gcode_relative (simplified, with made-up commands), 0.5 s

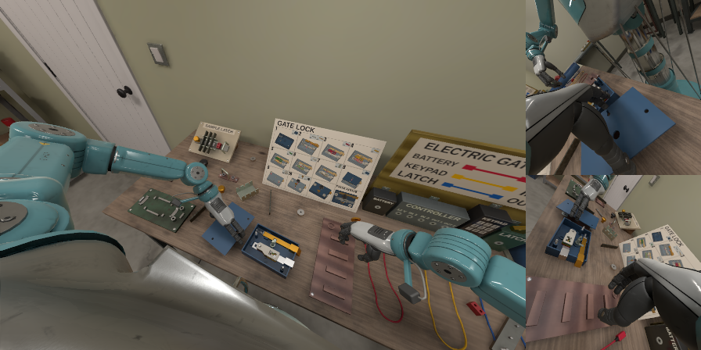R 372 -111 117, 0 0 -100, 51 86 0, 41, tips 14 19 124, 21 74 125, 4 75 125. L 287 265 40, -1 -7 -100, 20 98 -7, 96, tips 8 17 120, 23 -120 118, 3 -103 127. Base. Camera 105 35 619, 59 30 -75, 45 -89 0

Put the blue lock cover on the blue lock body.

T1 G91 G1 X0.0 Y0.0 Z0.0 A0.0 B0.0 C0.0 S40.6
T2 G91 G1 X0.7 Y-7.4 Z6.7
